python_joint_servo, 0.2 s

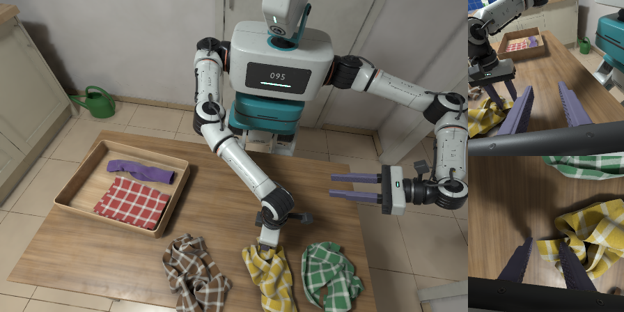R joints 89 -7 -100 42 -81 80 -34, 568 42 25, 0 7 -100, 99 -13 -1, 49. L joints 97 64 -103 84 -21 81 -92, 442 205 206, -18 -89 -43, -98 21 0, 46. Torso joints 305. Base. Camera 829 -77 800, -59 -3 -80, -14 99 6
right.servo_j([1.547, -0.118, -1.738, 0.730, -1.416, 1.393, -0.601])
right.gripper.move(0.049)
left.servo_j([1.699, 1.125, -1.791, 1.467, -0.366, 1.413, -1.609])
left.gripper.move(0.046)
torso.move(0.305)
base.move(0.000, 0.000, 0.000)

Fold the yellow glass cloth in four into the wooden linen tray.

right.servo_j([1.536, -0.118, -1.743, 0.729, -1.420, 1.381, -0.600])
